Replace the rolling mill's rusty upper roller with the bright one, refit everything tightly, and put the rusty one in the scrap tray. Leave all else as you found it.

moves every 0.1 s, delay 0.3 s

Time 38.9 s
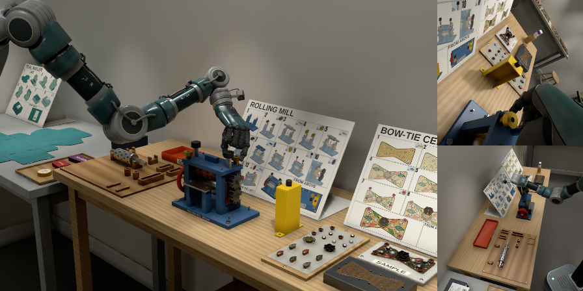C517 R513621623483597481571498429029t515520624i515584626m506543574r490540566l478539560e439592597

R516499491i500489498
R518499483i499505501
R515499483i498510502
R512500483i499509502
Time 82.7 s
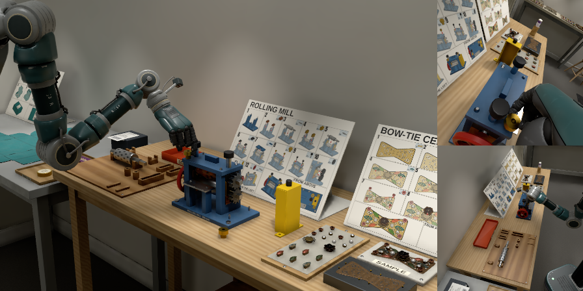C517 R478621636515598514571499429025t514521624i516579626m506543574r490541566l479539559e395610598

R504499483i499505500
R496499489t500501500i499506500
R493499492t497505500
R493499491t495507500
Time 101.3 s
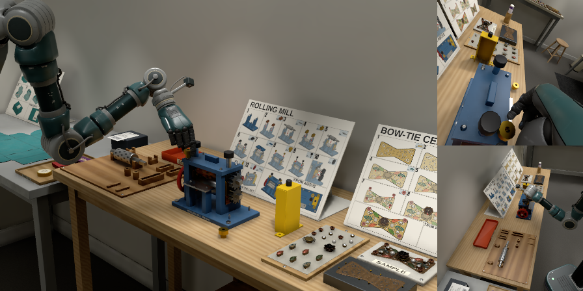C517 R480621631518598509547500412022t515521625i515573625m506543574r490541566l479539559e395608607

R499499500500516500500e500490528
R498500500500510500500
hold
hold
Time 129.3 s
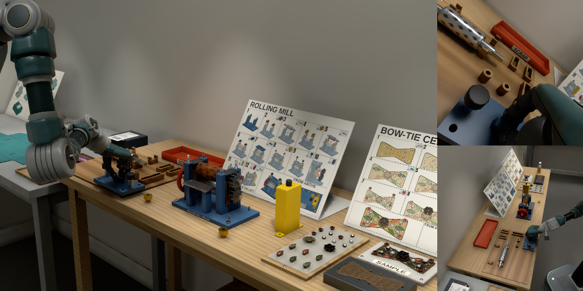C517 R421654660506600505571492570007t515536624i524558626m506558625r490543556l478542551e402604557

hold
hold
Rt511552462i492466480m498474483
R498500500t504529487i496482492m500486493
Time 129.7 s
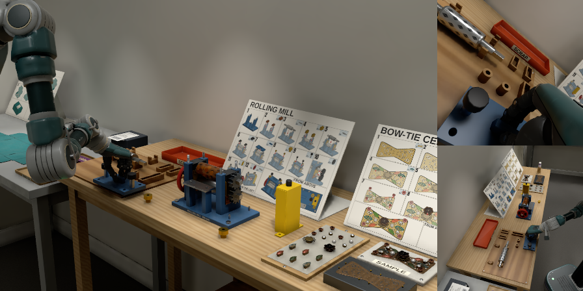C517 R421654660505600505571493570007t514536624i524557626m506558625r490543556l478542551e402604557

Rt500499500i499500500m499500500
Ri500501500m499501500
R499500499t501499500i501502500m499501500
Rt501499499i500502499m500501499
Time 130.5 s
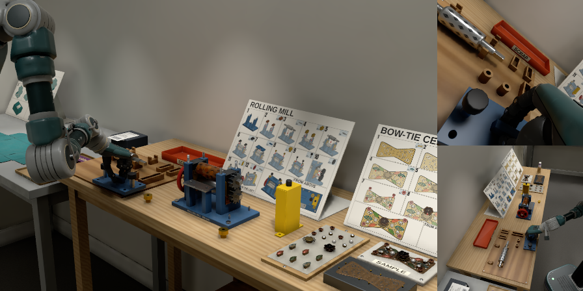C517 R421654660505600505571493570013t513532624i524560626m506561625r490543556l478542551e402604557

Rm500498500r500499503l501499506
R499494499m500498500r501498504
R499485499l500499504
R499478500r500500502l500500502
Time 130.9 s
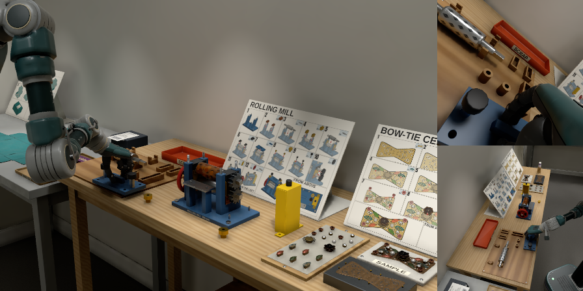C517 R421654660505600505571493570025t514527624i524567626m506568625r490541561l478540555e402604557

R499476500r500500502
R499482500r500501501
R499492500r500501501
R499498500
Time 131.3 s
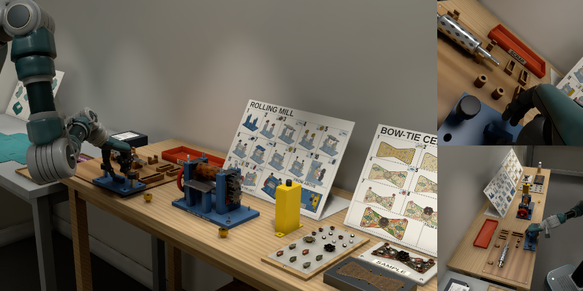C517 R421647660506600505571493570025t515527624i524567626m506567625r490540564l478539560e403604557

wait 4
R499500501
hold
hold
hold
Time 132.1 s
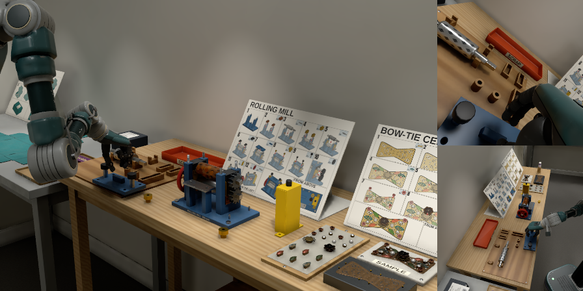C517 R421644660506600505571493570025t515527624i524567626m506567625r490540566l478539560e403604557

Rt500499500i500502500m500499499
Rt500490502i499513502m499491494
Rt500476502i496527502m499479475
Rt500467499i495532498m500480461
Rt501472497i494524496m501490465
Ri495511496m501499478
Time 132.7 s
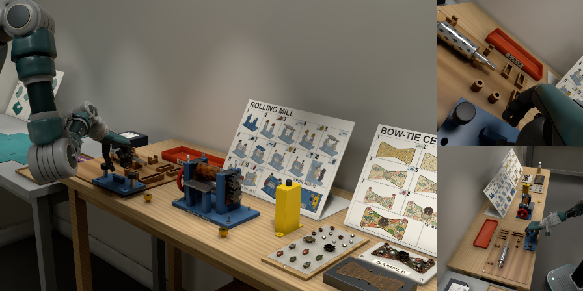C517 R421644661505600505571493570028t515524625i523571626m506563623r490540566l478539560e403604558

Rm500499490
Rt500498499m500499494
hold
R499498500t500507501i500498500
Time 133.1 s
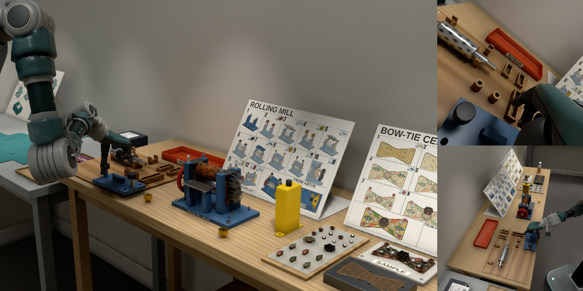C517 R421644661505600505571493570068t515490624i517602625m506544580r490540566l478539560e403604558

R500490499t500512501i500493500
R504481498t500516501i500491500
R518475494499500501500t500514500i500493499e519495499
R532473491t499507500i499491499e529490496
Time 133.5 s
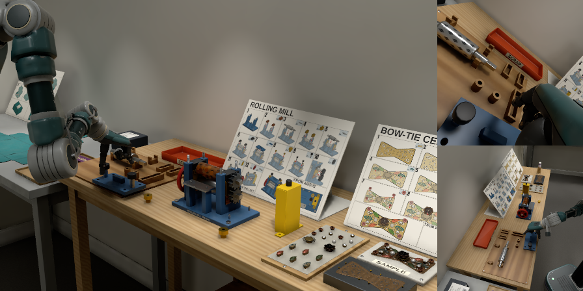C517 R421644661505600505571493570066t515490623i515599626m506543574r490540566l478539560e403604558

R542474488t499507500i499496500e533486492
R546475487499500500500i500495500e533483490
R547475486t501507500i501494500e532481490
R547476486499500501500t502521498i502478498m500500498r500500498l501500498
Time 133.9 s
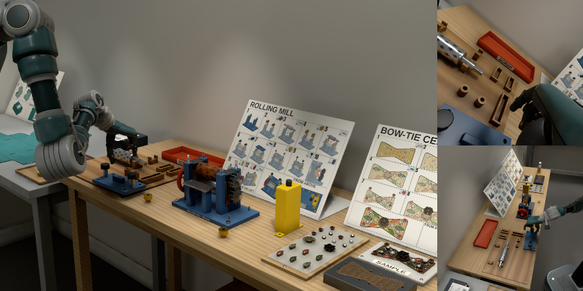C517 R429634658505600504571494570043t515507624i515588625m506543574r490540566l478539560e410602557

R547478483t500502500i500497500m500501500r500500501l501500500
R547481480t499493500i499506500m500500501
R546486475499500500500
R545491471
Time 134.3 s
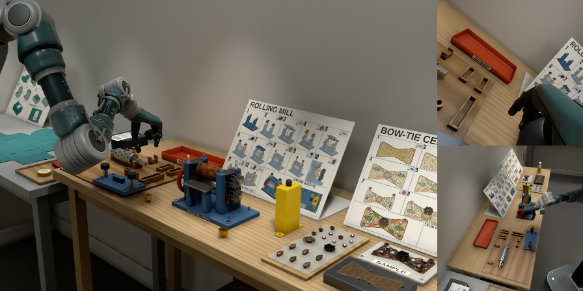C517 R449624653503600503571496570027t516518624i516576625m506543574r490540565l479539559e423594553

R544495468499500500500
R543498466499500500500
R542499465
R542499464499500501500
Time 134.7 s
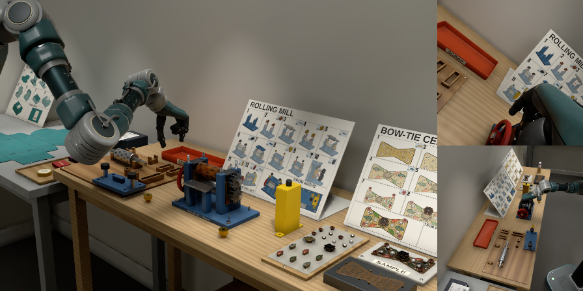C517 R470618643502600502571497570036t515511624i515582625m506543575r490540566l479539560e430586545

R542499465
R542499465
R542499465499500500500
R541500466
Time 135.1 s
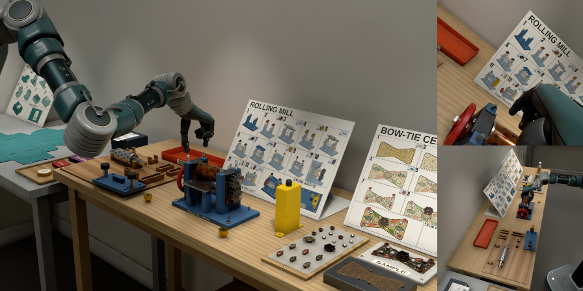C517 R488617628501600501571499571037t515511624i515582625m506543575r490540566l479539560e431578537

R537505469499500500500
R531512474
R519519484499500500500
R507521494
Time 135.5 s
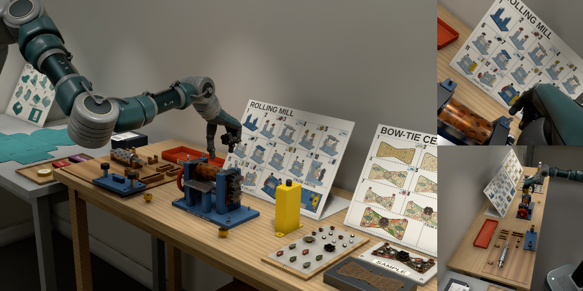C517 R507617612500600500571500571037t515511624i515582625m506543575r490540566l479539560e434572534

R501513500
hold
R498500501
hold
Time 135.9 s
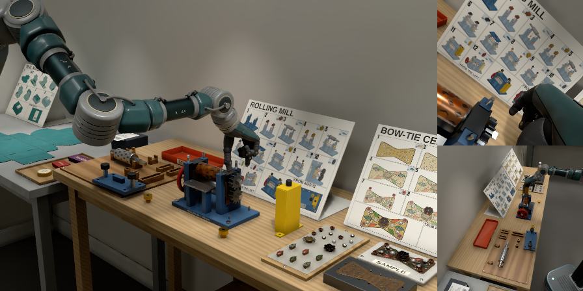C517 R516624605500600499571501571037t515511624i515582625m506543575r490540566l479539560e436572536

hold
hold
R499499502
hold
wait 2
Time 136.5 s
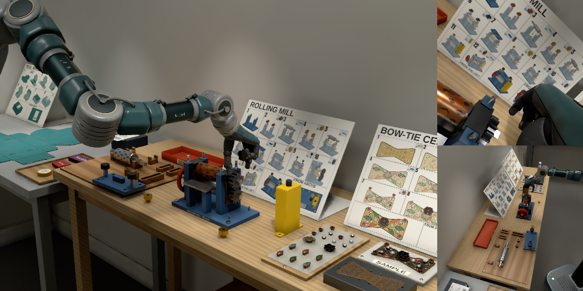C517 R516625605500600499571501571037t515511624i515582625m506543575r490540566l479539560e436572536

R496502500505500495500e491505496
R492504500509500491500
R489506499510500489500
R491507500510500489500
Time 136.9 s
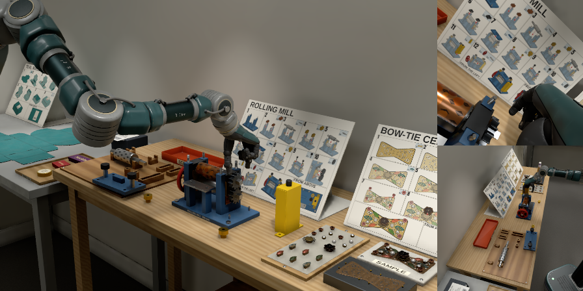C517 R517625605501600500571500571037t515511624i515582625m506543575r490540566l479539560e436572536

R494512502509500491500
R497516504507500493500
R500517504
R501515504
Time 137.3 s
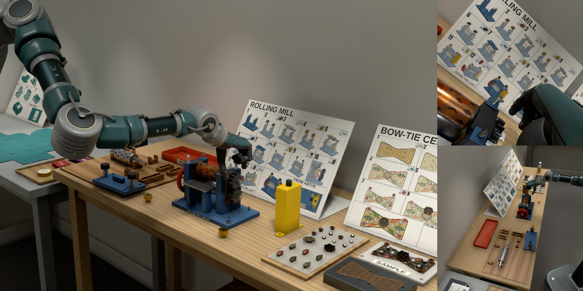C517 R514628605516598514569478569037t515511624i515582625m506543575r490540566l479539560e425578533

R501508503
hold
R498499501
hold
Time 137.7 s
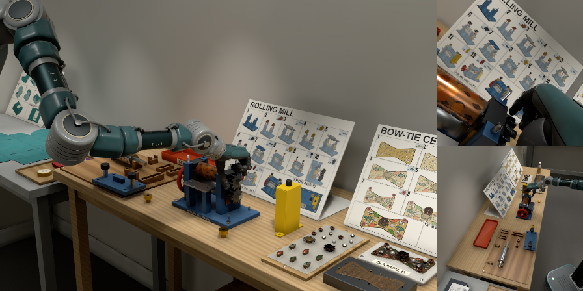C517 R514635607520596519568472568037t515511624i515582625m506543575r490540566l479539560e422582534

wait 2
Rt500506500i500495500
hold
Ri500495500
Rt500504500i500495500
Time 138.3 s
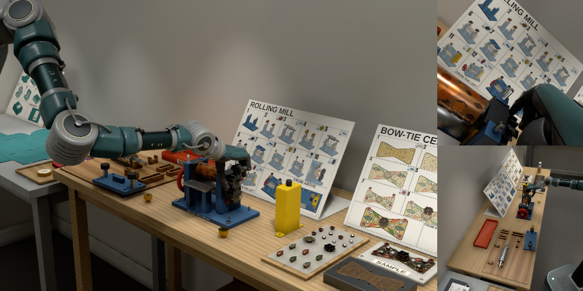C517 R514635607520596519568472568037t515511624i515582625m506543575r490540566l479539560e422583535

Ri500495500
Rt500503500i501500500
Rt500501500i500498500
Rt501506499i501493499m500500498r500500498l500500499
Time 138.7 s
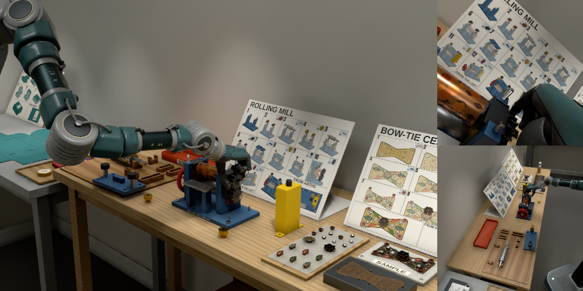C517 R514635607520596519568472568028t515517624i515576625m506543575r490540566l479539560e422583535

Rt501510499i501488498m500500497r500500497l500500497
Rt501510499m500500497
Rt501511498i501488498m500500497r500500497l500500497
Rm500500497r500500497
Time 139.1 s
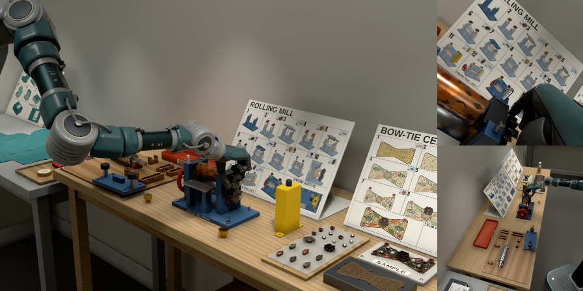C517 R514635607520596519568472568026t515518624i515575625m506543574r490540566l479539560e422583535

Rm500500497l501501498
Rm500500497r500500497l501501498
hold
Rm500500497r499500497l500500498
